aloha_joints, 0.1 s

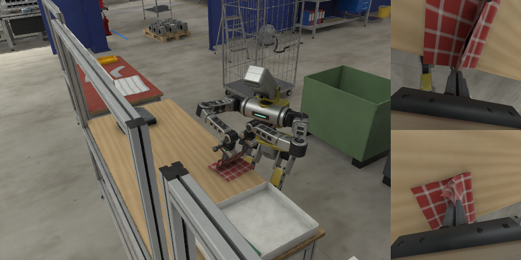R joints 103 11 -103 87 -74 102 87, 411 -62 895, -14 -34 -93, -21 -91 36, 3. L joints 92 25 -86 128 -85 76 -92, 270 -12 896, -7 -28 -96, -24 -93 29, 3. Torso joints 316. Base. Camera 1611 790 1977, -64 -57 -51, -63 77 -6
[1.608, 0.442, -1.506, 2.229, -1.487, 1.320, -1.601, 0.03, 1.802, 0.190, -1.801, 1.514, -1.295, 1.773, 1.520, 0.03, 0.316, 0.000, 0.000, 0.000]

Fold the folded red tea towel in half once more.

[1.567, 0.510, -1.513, 2.259, -1.517, 1.277, -1.643, 0.05, 1.809, 0.115, -1.856, 1.448, -1.276, 1.775, 1.505, 0.05, 0.316, 0.000, 0.000, 0.000]
